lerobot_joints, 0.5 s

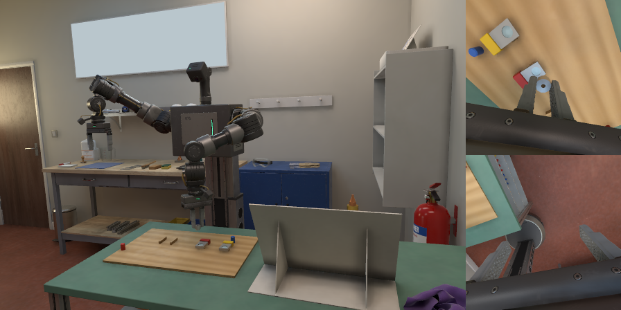R joints 141 46 -130 115 -76 30 150, 454 -365 390, 0 0 -100, 0 -100 0, 110. L joints 89 25 -109 81 -70 2 17, 580 229 115, 1 0 -100, 77 -64 1, 22. Torso joints 865. Base. Camera 1692 899 557, -90 -41 -14, -41 91 -4
{"right_j1.pos": 141.4, "right_j2.pos": 45.8, "right_j3.pos": -130.1, "right_j4.pos": 114.8, "right_j5.pos": -76.2, "right_j6.pos": 30.4, "right_j7.pos": 150.4, "right_grip.pos": 100, "left_j1.pos": 89.4, "left_j2.pos": 24.5, "left_j3.pos": -109.4, "left_j4.pos": 80.7, "left_j5.pos": -70.3, "left_j6.pos": 2.2, "left_j7.pos": 17.0, "left_grip.pos": 20, "t1.pos": 865.0, "forward.pos": 0.0, "left.pos": 0.0, "turn_left.pos": 0.0}

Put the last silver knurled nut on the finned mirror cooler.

{"right_j1.pos": 141.9, "right_j2.pos": 45.6, "right_j3.pos": -130.5, "right_j4.pos": 114.6, "right_j5.pos": -76.2, "right_j6.pos": 30.8, "right_j7.pos": 150.1, "right_grip.pos": 100, "left_j1.pos": 94.1, "left_j2.pos": 43.7, "left_j3.pos": -111.0, "left_j4.pos": 92.7, "left_j5.pos": -71.7, "left_j6.pos": 2.1, "left_j7.pos": 65.9, "left_grip.pos": 0, "t1.pos": 862.4, "forward.pos": -0.1, "left.pos": 0.0, "turn_left.pos": 0.0}
